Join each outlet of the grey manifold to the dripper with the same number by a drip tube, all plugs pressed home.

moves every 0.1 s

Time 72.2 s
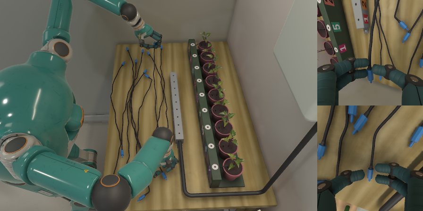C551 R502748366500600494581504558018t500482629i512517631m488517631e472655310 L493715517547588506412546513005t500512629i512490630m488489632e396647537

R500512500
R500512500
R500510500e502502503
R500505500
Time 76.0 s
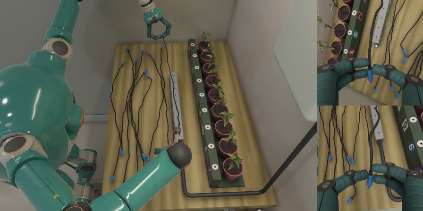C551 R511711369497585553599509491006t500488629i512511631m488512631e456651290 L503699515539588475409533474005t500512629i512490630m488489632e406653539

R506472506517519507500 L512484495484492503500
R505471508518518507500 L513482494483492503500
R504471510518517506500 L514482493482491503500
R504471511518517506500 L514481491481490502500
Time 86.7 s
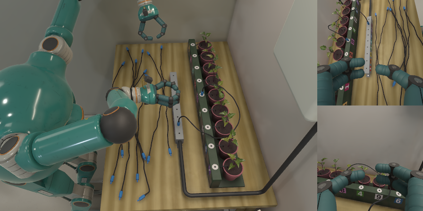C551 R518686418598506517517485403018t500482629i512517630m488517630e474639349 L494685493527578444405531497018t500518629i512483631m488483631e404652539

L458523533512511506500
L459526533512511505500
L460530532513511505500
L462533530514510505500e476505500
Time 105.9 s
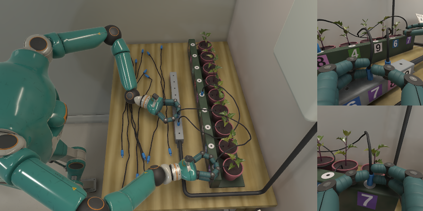C551 R553726364598502521521485403003t500490629i512509630m488511631e456682306 L521735427590505457457513411002t500510628i512491630m488489632e444691509

R501509499 L500511501
R501503499 L500504501e500494502
R501502499 L500503501e500495501
L500503501e500499500
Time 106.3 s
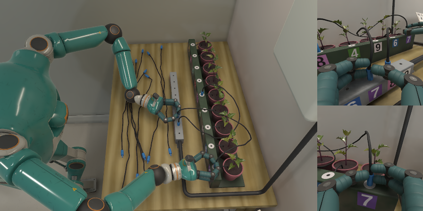C551 R553726364598505521522485404003t500490629i512509630m488511631e456681305 L521735427590507457457513411002t500510628i512492630m488489632e445689510

hold
R501502499
Ri500488493 Lm500517490
R500501499t500510493i500493495m500490494 L500501501t500490493i500507495m500512493
R501500499t500500498i500501499m500499498 L500500501t500500499i500498499m500502497
Rt500493501i500507501m500505500 Lt500507501i500492500m500495498
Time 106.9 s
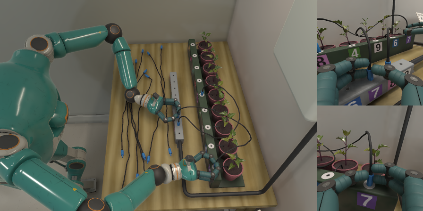C551 R553726364598505521522485404006t500488628i512511630m488512630e456681305 L521735427590508457457513411005t500511629i512489630m488488632e445689510

R499500499t500492501i500508501m500506500 L499500501t500508502i500492501m500494499
R493499499t500493501i500507501m500506500 L494499503t500508501i500493500m500494499
R488497498t500496501i500503500m500503500 L489498505t500504500i500497500m500497500
R489484498t500499500 L487496506t500501500i500499500
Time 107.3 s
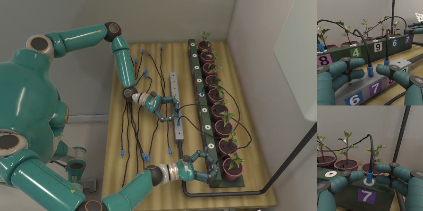C551 R550725363598505521522485404019t500481630i512517631m488517631e455680303 L517734429590508457457513411019t500519629i512483630m488483630e443688512

R493469498501499500500t500501500e493477490 L488494506500501501500t500499500
R494459497503495502500 L488491509502508505500
R493455496505490505500 L486489512505515511500
R491454495507486507500 L484486516507519515500
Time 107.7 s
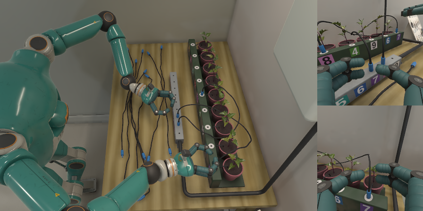C551 R548709362596507529529490405018t500482629i512517630m488517631e449668296 L512731433584517448446512417018t500518630i512483630m488483630e438679520

R490456493507484509500 L482484520508520516500
R487460490504482512500 L480482527509519518500
R483464489502480514500 L478480533510517519500
R478475487499479516500 L477479540511513519500
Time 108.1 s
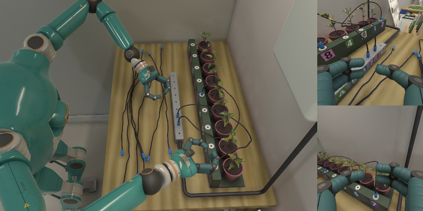C551 R540689358580521556556506418018t500482629i512517630m488517631e435658285 L502722446556547432422503438018t500518630i512483630m488483630e423662531

R473486485495480518500 L478481545511508518500e465473514
R467497484491481519500 L479483547510504517500e467481512
R462507484488483519500 L481486550510501516500
R459516484486485518500 L483489549510499515500
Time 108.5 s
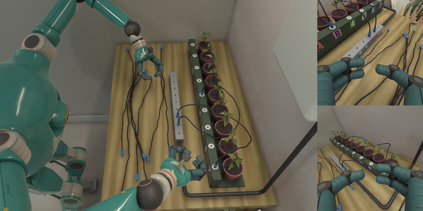C551 R524689351553549569573514434018t500482629i512517630m488517631e426653281 L492715467539568438419493442018t500518630i512483630m488483630e408653537

R458525484484486518500 L484494548510498514500
R456532485482488518500 L485499546511497513500
R455535486480490518500 L487503543511497513500
R455539488479491517500 L488508539512498513500
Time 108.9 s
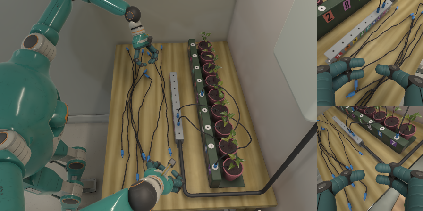C551 R504703345526577559580518442018t500482629i512517630m488517631e422651279 L485715487526584452424487437018t500518630i512483630m488483630e401651539

R457541489478492515500e500497501 L489512535513499512500
R459544490477494514500e504495504 L491518530515500512500e510495495
R463545492477496513500 L492523526517502512500e516495493
R469544494477498511500 L494527519518505511500e521496491
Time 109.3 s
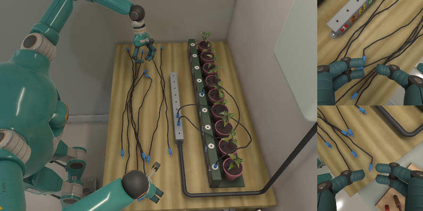C551 R488721340506594534581515443018t500482629i512517630m488517631e423650280 L481723499512594469425488435018t500518630i512483630m488483630e404650538

R476541496477499509500 L495530513518507510500e527497488
R485535498480500506500 L497528508517507508500
R492526499485501504500 L499524503515506506500
R496518500490501503500 L500518500512505505500
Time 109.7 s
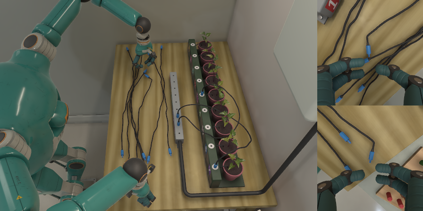C551 R480737338496600504580506440018t500482629i512517630m488517631e433649287 L479736504497600496420495441018t500518630i512483630m488483630e415649532

R498512501493501501500 L500513499508504503500
R499506501 L500507499
R500501500499500500500 L499502500501501500500
R500500500
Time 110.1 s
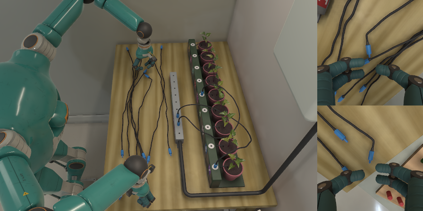C551 R480739338495600499579503439018t500482629i512517630m488517631e436649289 L479738504495600502418497443018t500518630i512483630m488483630e419650530

hold
hold
hold
R504503505500501500500 L505503495
R508507509500502501500 L509507490500500501500
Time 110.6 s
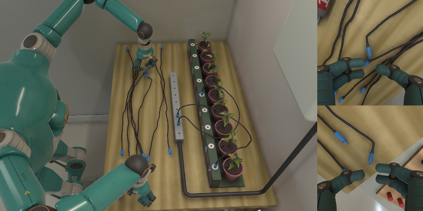C551 R481740340495600499579503438018t500482629i512517630m488517631e437649290 L481739503495600501418497443018t500518630i512483630m488483630e420650530

R511511511500502501500 L511512488500501501500
R511515510500503500500 L510516489
R507516507 L507517493
R503515504500502500500 L504516497
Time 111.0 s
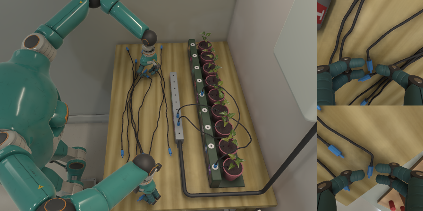C551 R485746343494600499576504436018t500482629i512517630m488517631e444652295 L484746499494600501417496444018t500518630i512483630m488483630e427653526

R501515502 L501515498
R500514500 L500514499
R500512500 L500512500e503502498
R500510500 L499510501e504501497
